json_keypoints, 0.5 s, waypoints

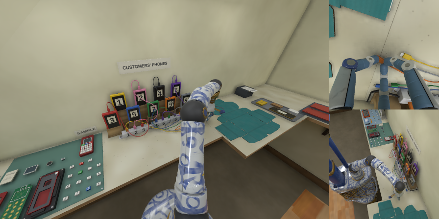R 427 -394 19, 1 5 -100, 19 98 5, 9, tips 0 -21 145, 7 4 145, -7 4 144. Base. Head -26 35. Camera 19 112 516, 74 -36 -57, -44 -90 0
{"arm": {"points": [426.5, -399.6, 138.6, 424.5, -407.7, 18.0, 429.9, -379.4, 19.5], "thumb": [0.0, -21.2, 144.9], "index": [7.0, 3.6, 144.7], "middle": [-7.4, 3.6, 144.3]}, "base": [0.0, 0.0, 0.000], "head": [-0.456, 0.607]}

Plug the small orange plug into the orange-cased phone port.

{"arm": {"points": [426.8, -400.2, 150.8, 425.5, -403.4, 30.4, 429.2, -383.8, 31.5], "thumb": [0.0, -9.2, 139.4], "index": [-9.0, -5.4, 133.8], "middle": [8.6, -4.4, 134.3]}, "base": [0.0, -0.1, 0.000]}
